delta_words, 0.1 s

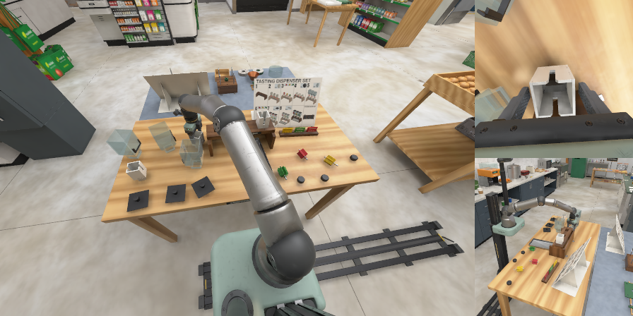R -235 657 651, 0 100 0, 27 0 96, 79. Base. Camera 741, 0 80 60, 100 0 0

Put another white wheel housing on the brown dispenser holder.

R up 1 ccw 1 close 40
